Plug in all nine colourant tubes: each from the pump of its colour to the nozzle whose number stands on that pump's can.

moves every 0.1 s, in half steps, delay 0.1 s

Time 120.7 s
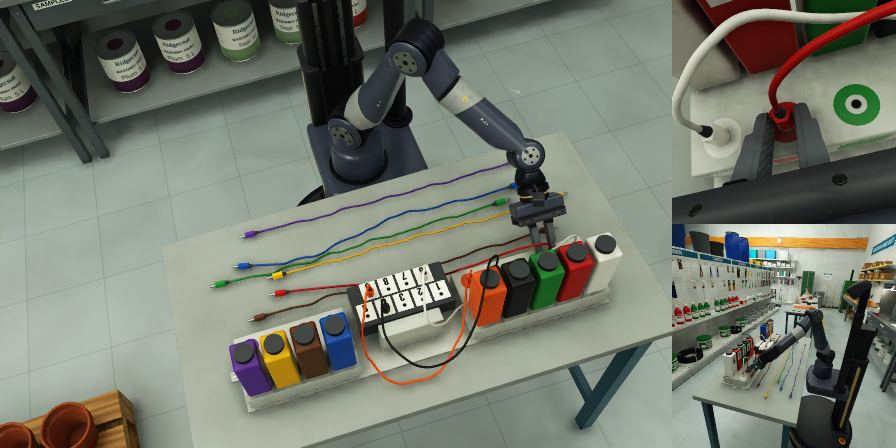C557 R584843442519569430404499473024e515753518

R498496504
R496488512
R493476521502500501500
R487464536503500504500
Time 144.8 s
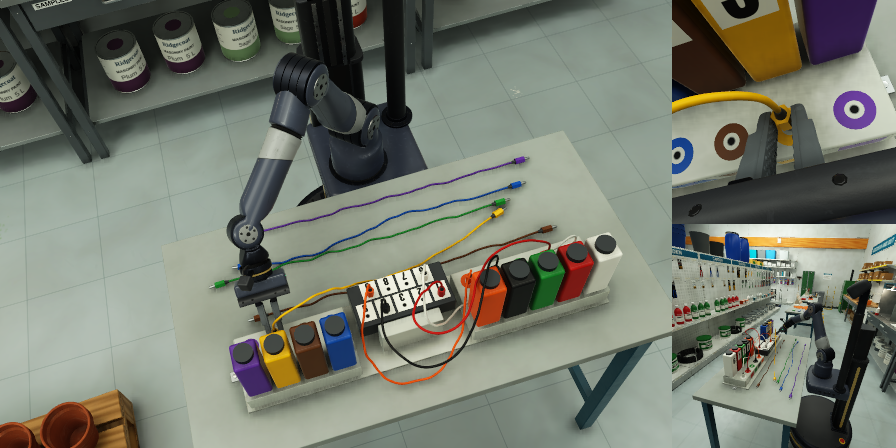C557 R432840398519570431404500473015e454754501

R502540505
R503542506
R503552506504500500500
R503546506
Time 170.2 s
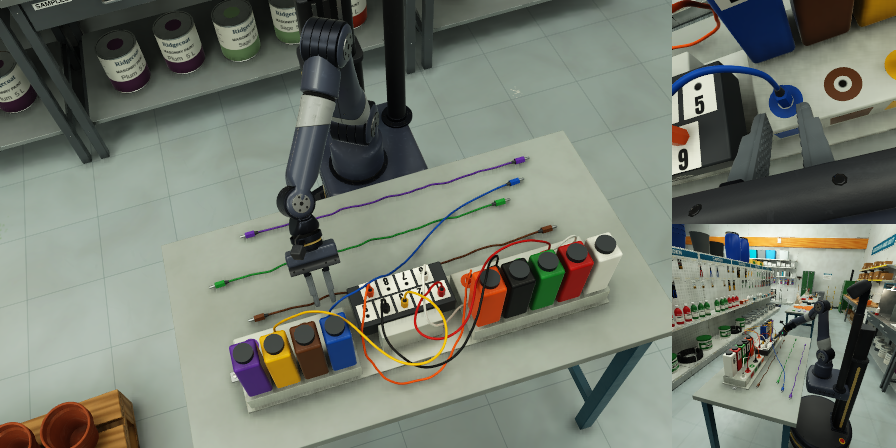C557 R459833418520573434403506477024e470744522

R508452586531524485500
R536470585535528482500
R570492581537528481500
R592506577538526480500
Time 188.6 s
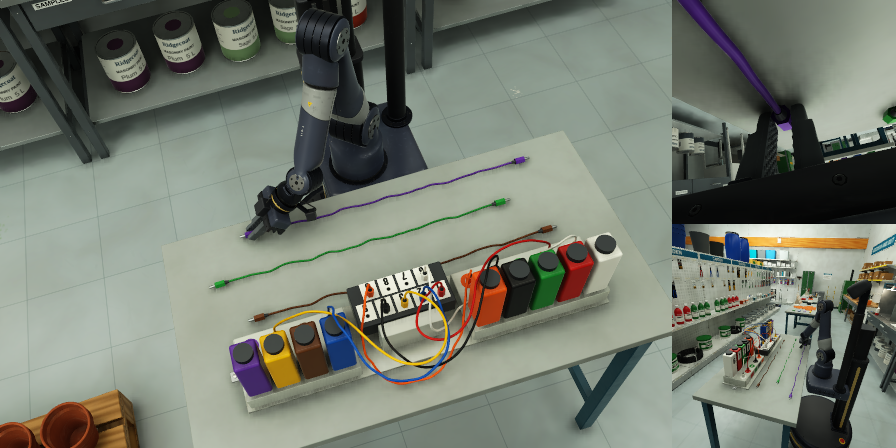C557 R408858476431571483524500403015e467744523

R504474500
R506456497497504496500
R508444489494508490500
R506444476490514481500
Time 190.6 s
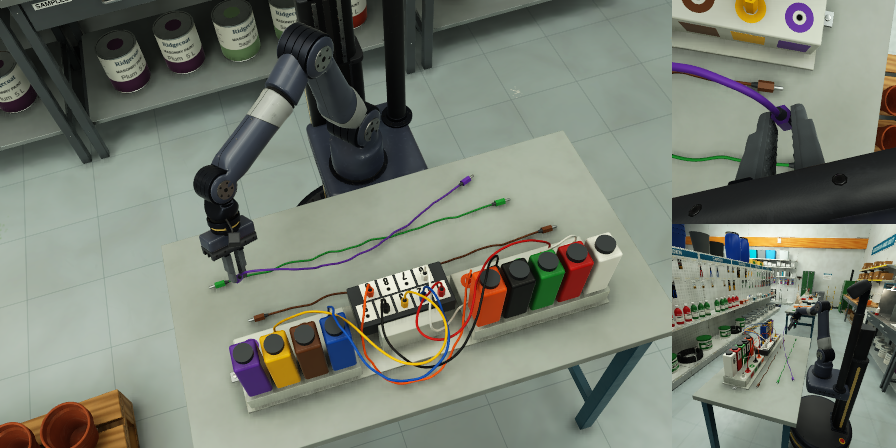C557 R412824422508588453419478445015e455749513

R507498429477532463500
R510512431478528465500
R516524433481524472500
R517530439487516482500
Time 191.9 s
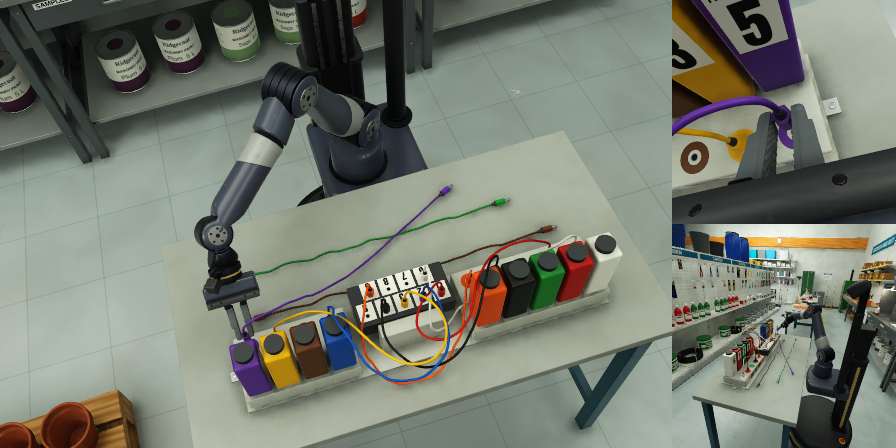C557 R417832394519571432404500473015e448757499

R499510502
R499522502498500499500
R499530502497500496500
R501530503
R501528503
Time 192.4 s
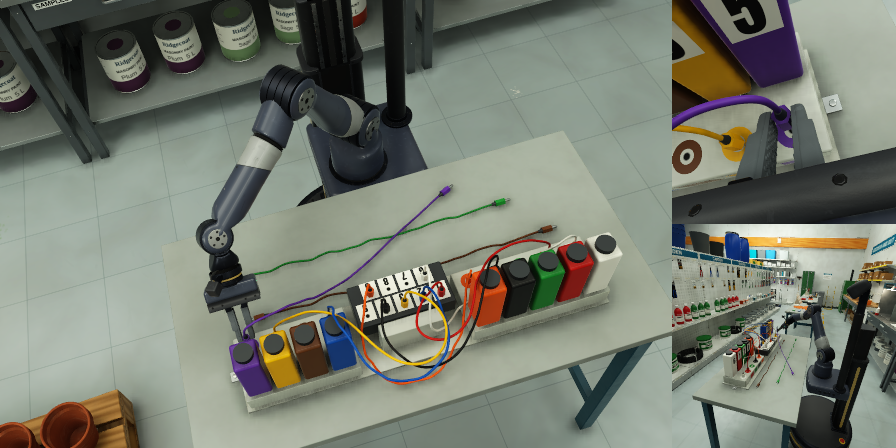C557 R417837394520570431404501473015e447759497

R500528504
R502530505
R502540505
R503544506
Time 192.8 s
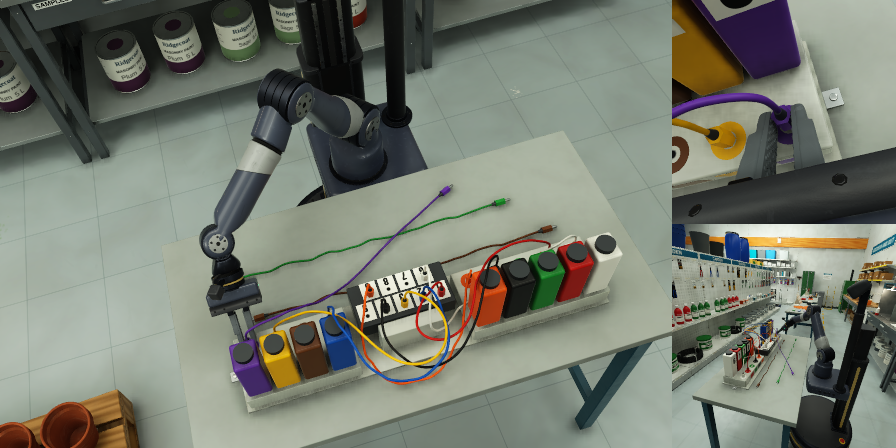C557 R417841394520568429404500473015e445760496

R503554506
R503554506
hold
R503536506
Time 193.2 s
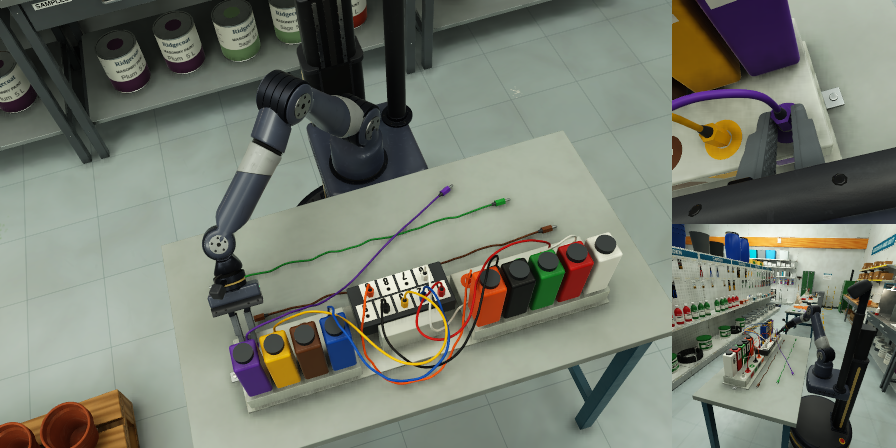C557 R417843394520565427404500473015e445760495

R503524504
R503510504
R501500503
R501496503
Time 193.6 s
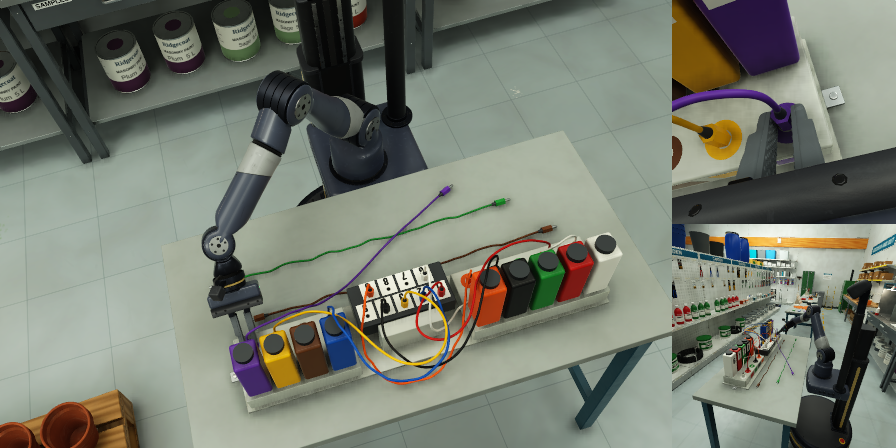C557 R417843394520568430404501473015e445760496

hold
hold
R501496503500500500510
R501496503500500500509
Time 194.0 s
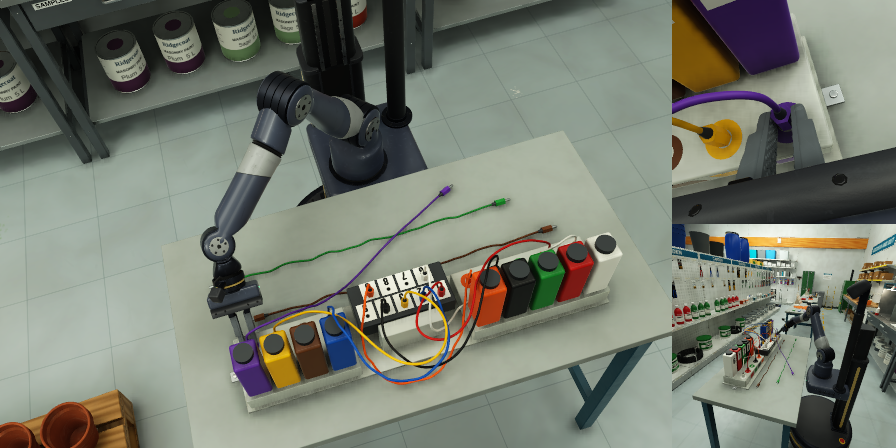C557 R417843394520569431404501473015e445760495

hold
hold
R500496504
R499490511
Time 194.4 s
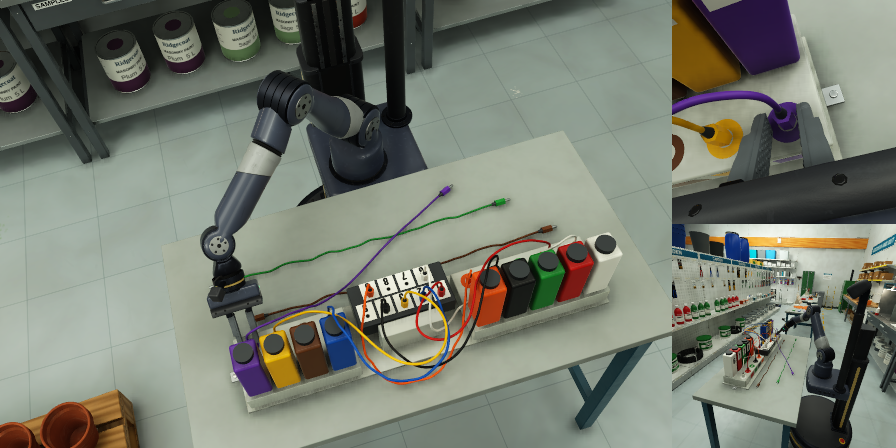C557 R417842394520569431404501473024e446760496

R494478524
R488464539503502499500
R486454556511506497500
R484446571519508494500
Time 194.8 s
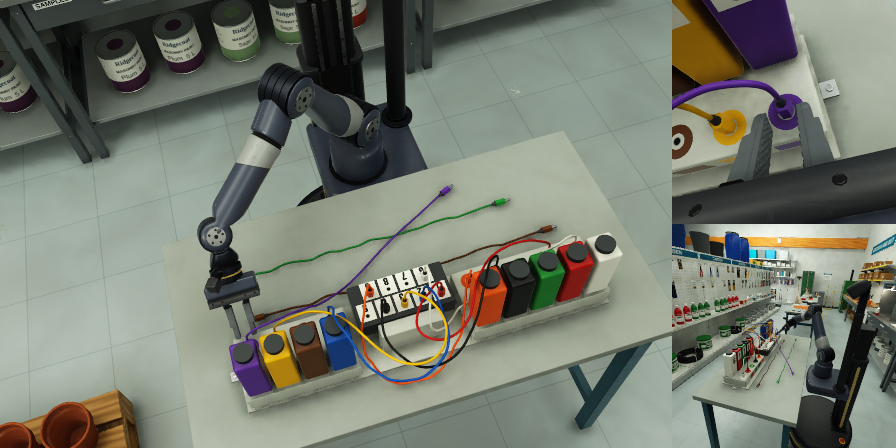C557 R415837401520570432403502474024e448755502

R493446580524512493500
R513458582529516493500
R540476581534518491500
R570494576537518490500
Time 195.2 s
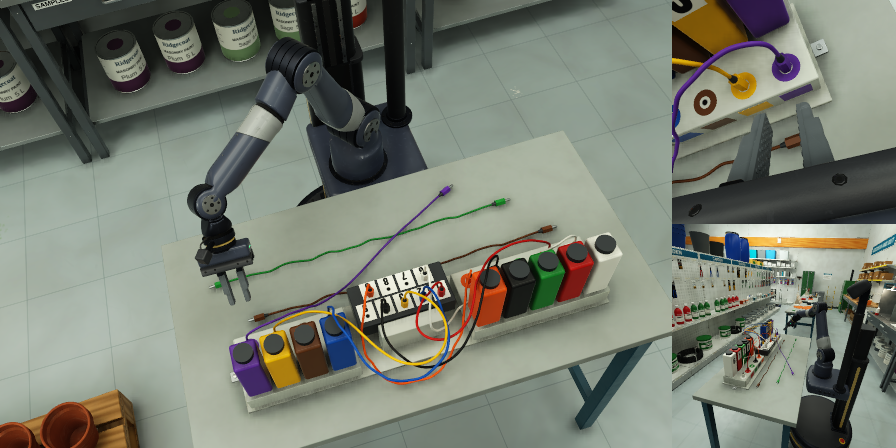C557 R414827416518580442402510483024e452750511

R589506571537518490500
R602512571537518490500
R605514570537518490500
R605512570537518490500
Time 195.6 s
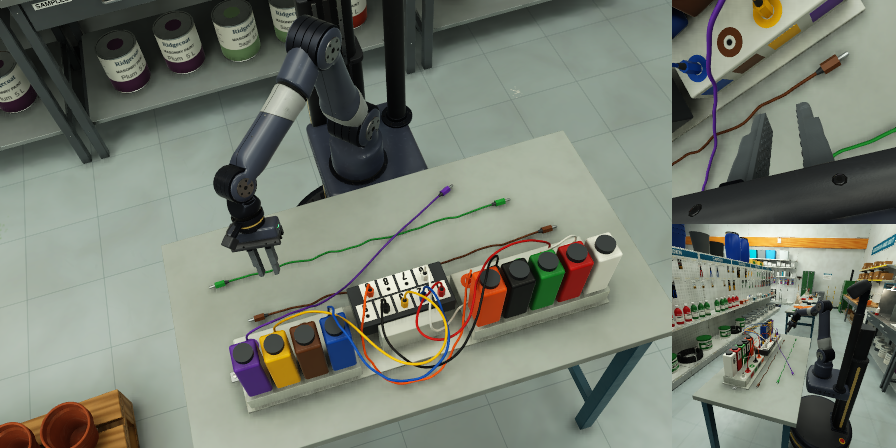C557 R435828434517592465402519504024e466744522

R607512571538518489500
R607512571536518488500
R609512572536518488500
R609512572538518489500
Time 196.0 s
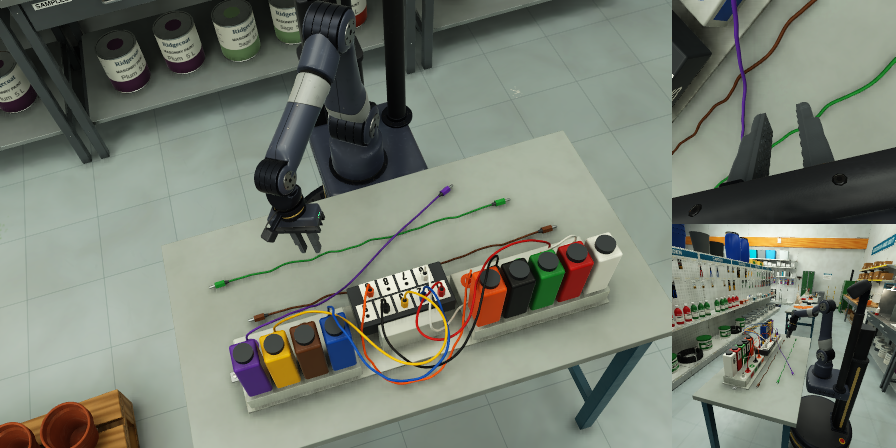C557 R457831449521597489406523523024e472742529

R610512571538518489500
R608510570535518489500
R610508571536518488500
R611508572538518489500
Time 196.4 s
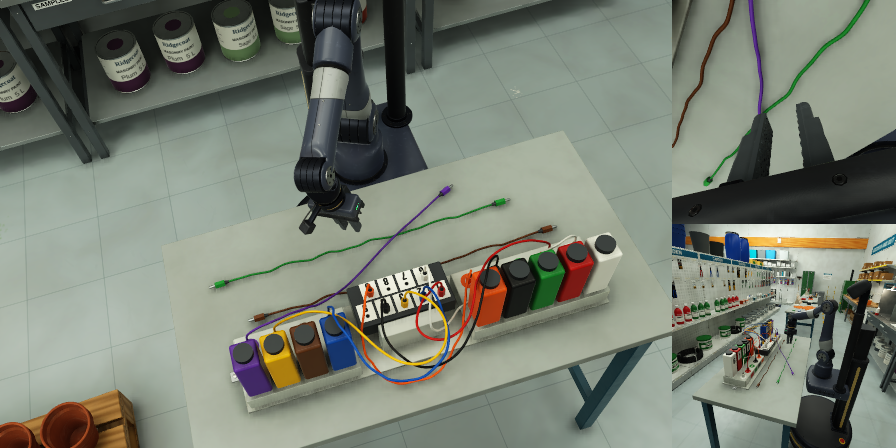C557 R481833465528595511412521542024e476742533

R610508571538518489500
R608508570536518488500
R606510569536518488500
R604514565536518488500
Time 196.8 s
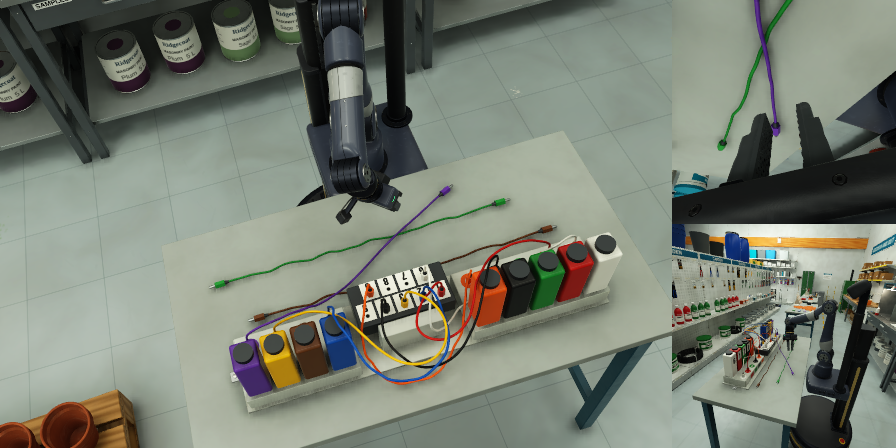C557 R504835480538587532420513559024e477742533

R589522557533518489500
R572534548531518489500
R548538533525514491500
R528534520517508493500
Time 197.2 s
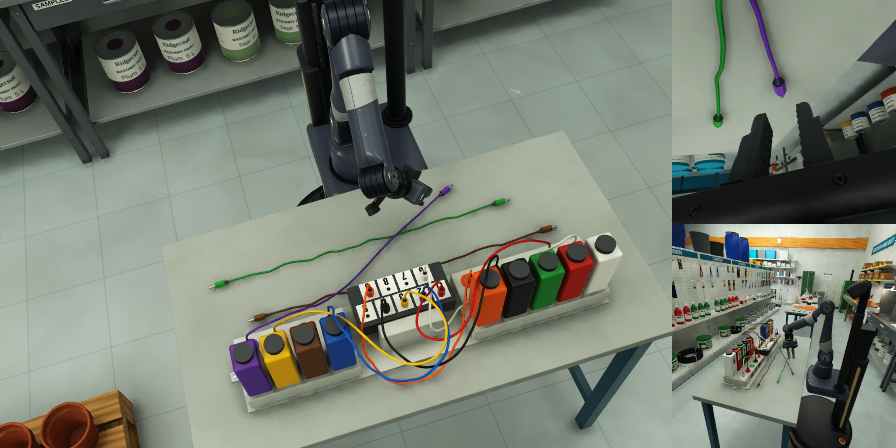C557 R521841492548575546429502570024e480743525

R511524508509504496500
R504510502504502497500
R500502500
hold
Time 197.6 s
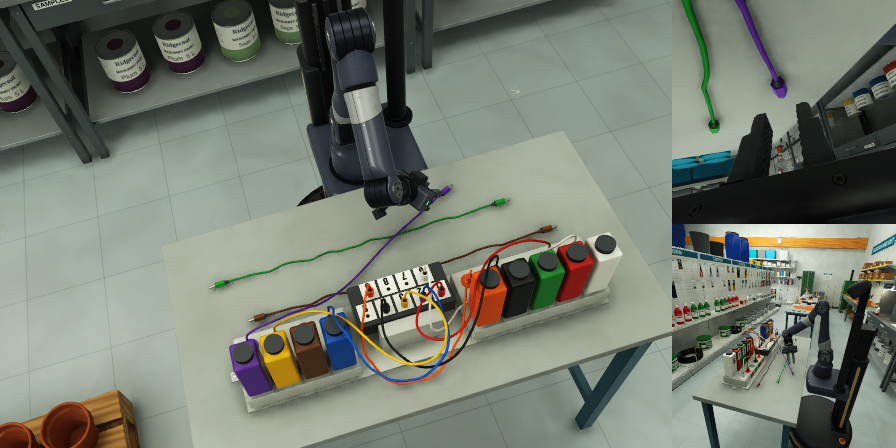C557 R524845493551571549431499572024e481744521

hold
R508510507500502500500
R517520514500504500500
R526532523500508500500
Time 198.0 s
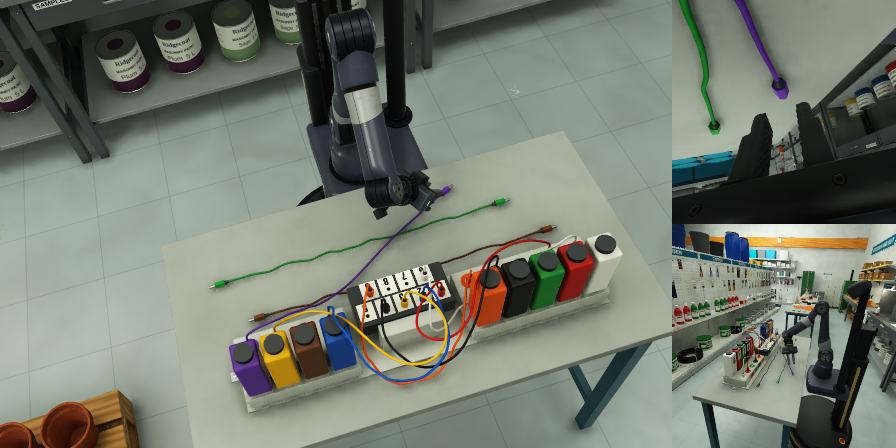C557 R526848495552570549432500573024e482744521

R532542529498508499500
R528542524498506499500
R520534518
R512524511
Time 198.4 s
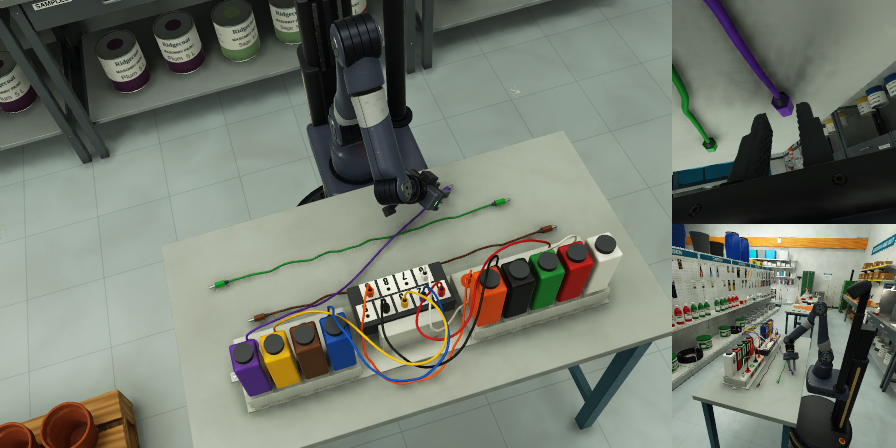C557 R532856500554571546435500576024e485745517

R506514506
R503506504
R499502502
hold
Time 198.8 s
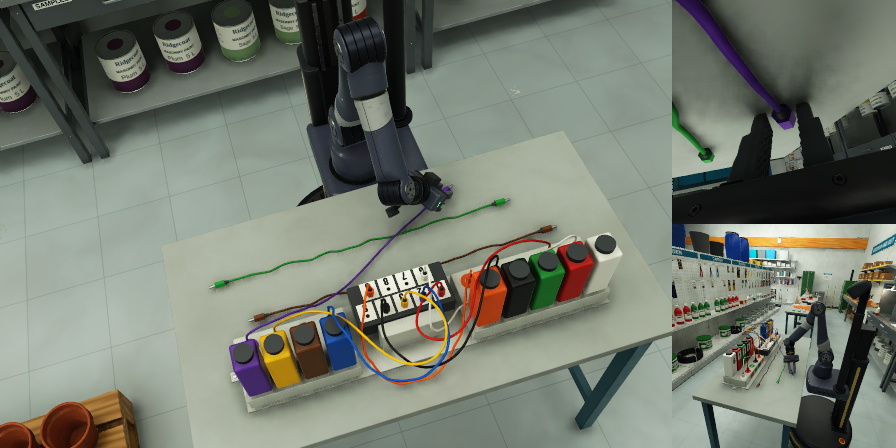C557 R533858500554571546435500576024e486746515

hold
R500498500500500500476
hold
hold
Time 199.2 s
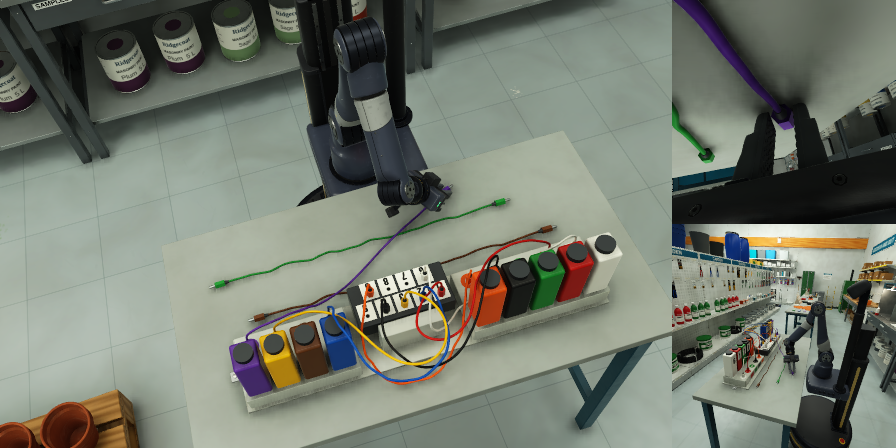C557 R533858500554571546435500576016e486746516

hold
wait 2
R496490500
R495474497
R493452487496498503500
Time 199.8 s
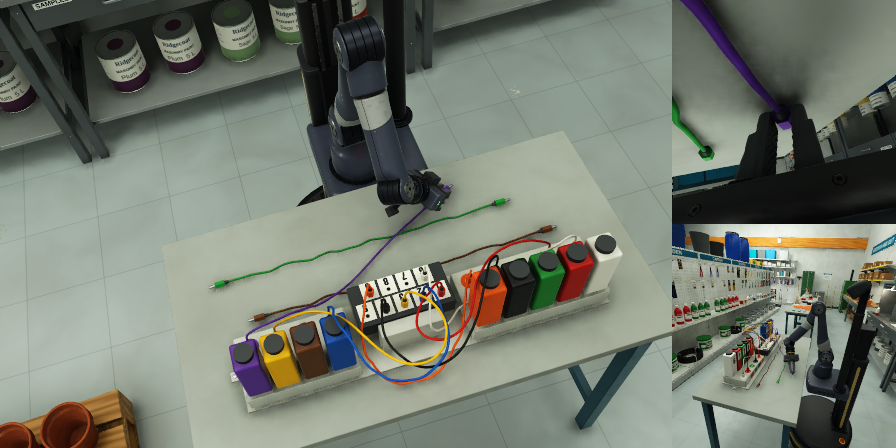C557 R532856500554571546435500576015e485745518

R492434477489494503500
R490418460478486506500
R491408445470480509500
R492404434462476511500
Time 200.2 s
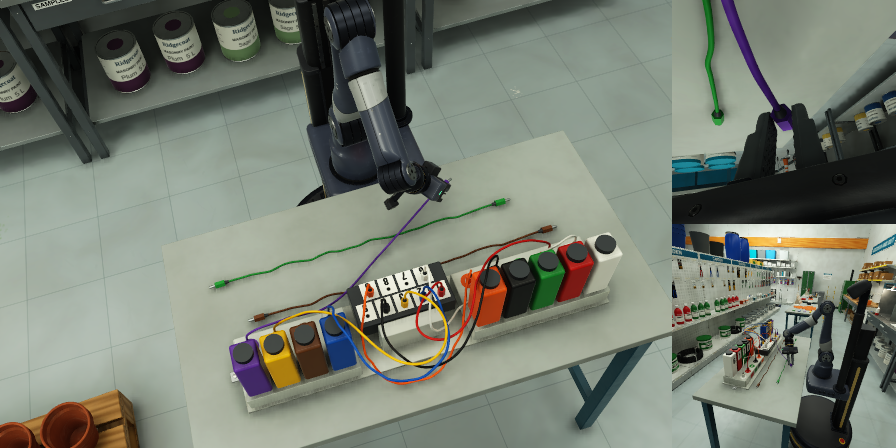C557 R530839492547579539428508569017e480742532

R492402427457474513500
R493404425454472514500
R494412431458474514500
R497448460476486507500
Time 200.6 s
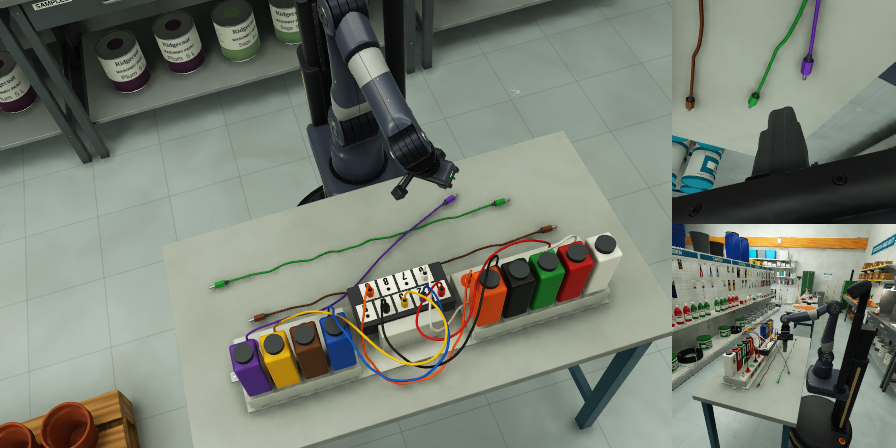C557 R529820478533592520416519551000e478741539

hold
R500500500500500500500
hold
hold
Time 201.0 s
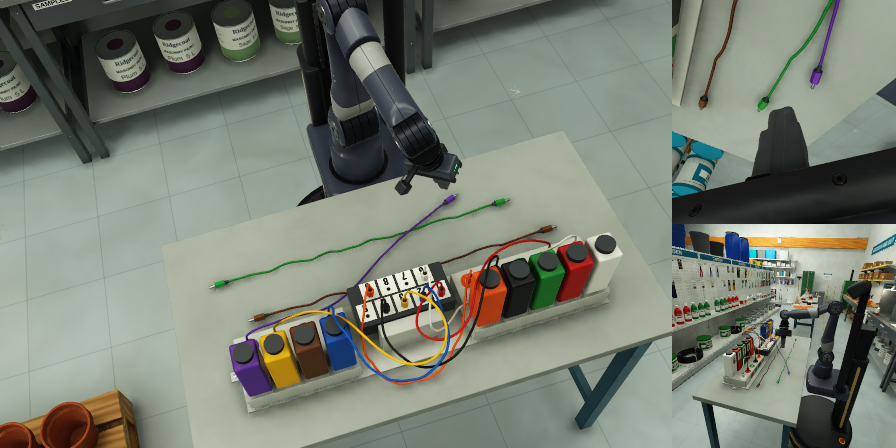C557 R529816475530594515414520547000e477741540

R494510506505504498524
R492524511512508495500
R484544521522516494500
R478560529531522489500
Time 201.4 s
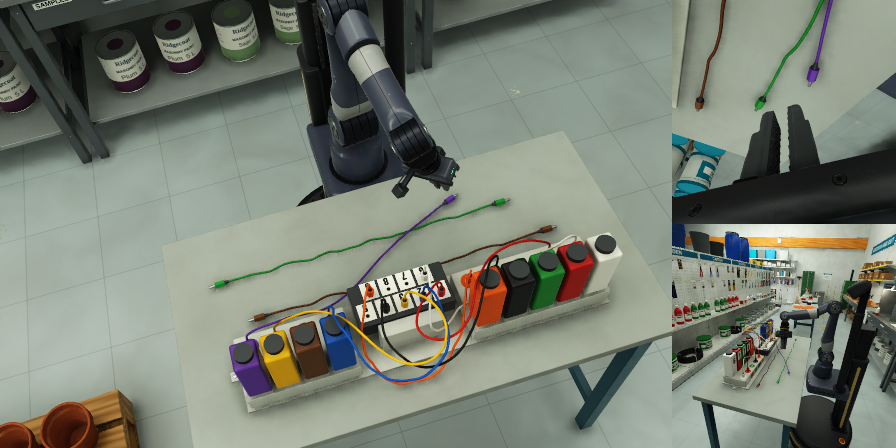C557 R527821477534591522418518554019e478741539

R477574535537528486500
R481578535539530487500
R490576531536528488500
R498570524533524489500
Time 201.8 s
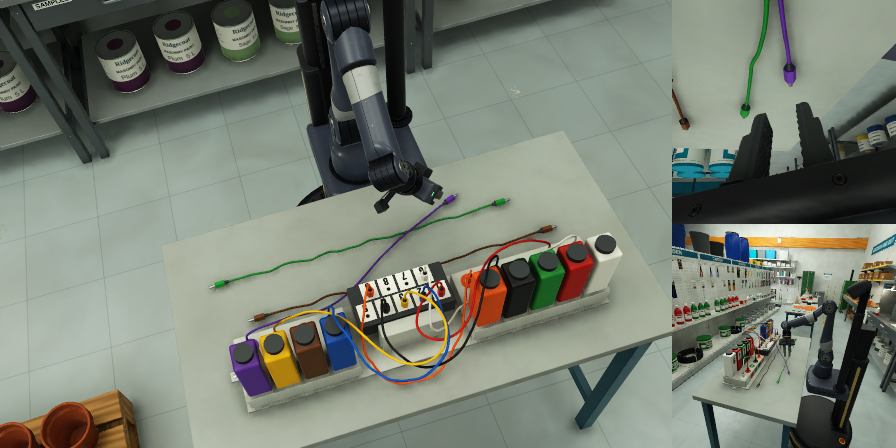C557 R524838484549579537433508574024e479742529

R505550516525518491500
R506532510516512495500
R504514505
R501504503
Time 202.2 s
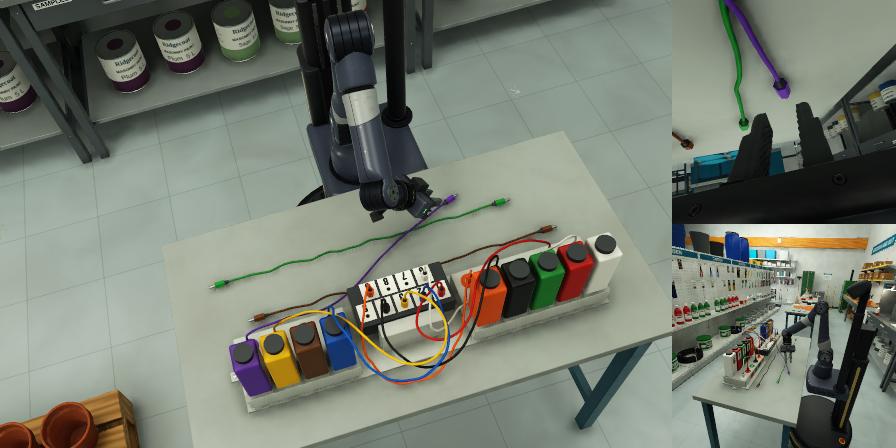C557 R525846487557571542441500580024e481744520

hold
hold
R508508507
R520520513
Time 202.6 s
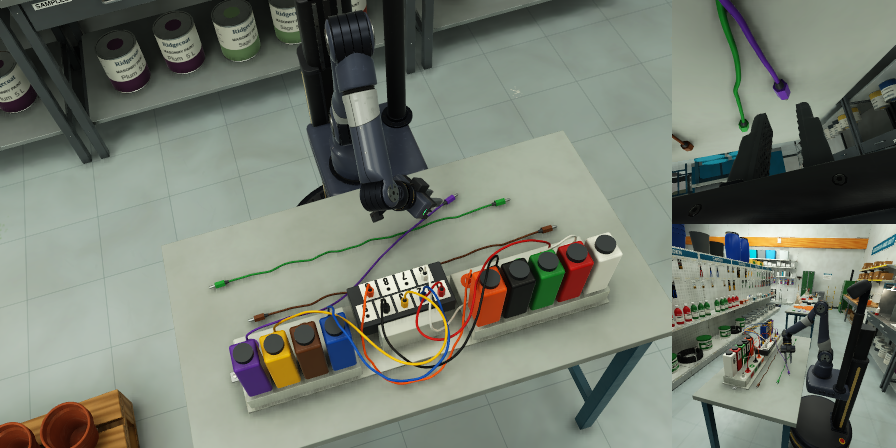C557 R526847487557571542440500580024e481744519

R532532522
R539538525501502498500
R532538522
R521532516
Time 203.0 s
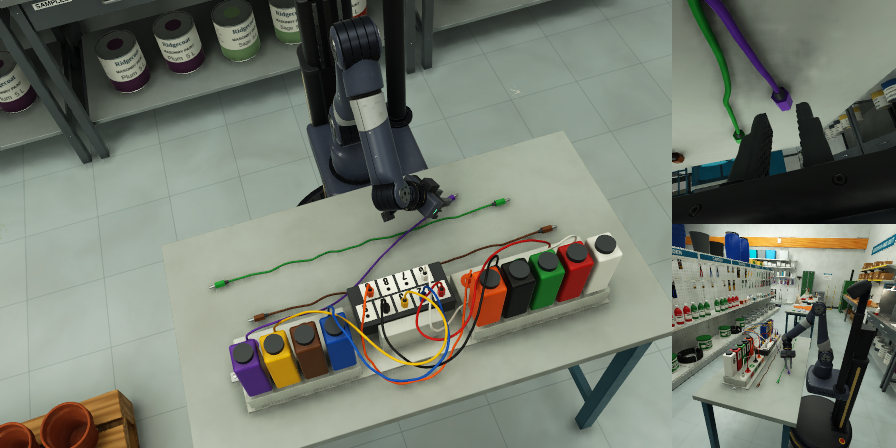C557 R533854492557570542441500581024e485746515

R512522511
R506514506
R501506503
hold
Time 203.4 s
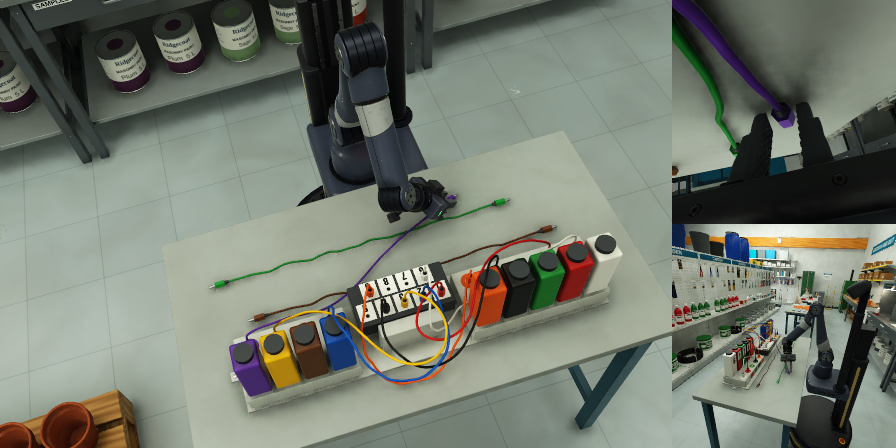C557 R535858494557570542441500581024e486746513

hold
R500500500
R500500500500500500476
hold
hold
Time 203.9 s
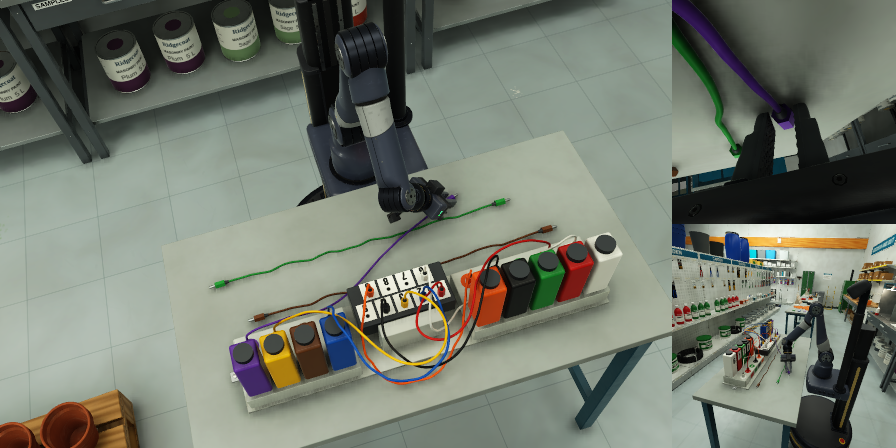C557 R535858494557570542441500581017e486747512

hold
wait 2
R496488498
R495474497
R491452491495498502500
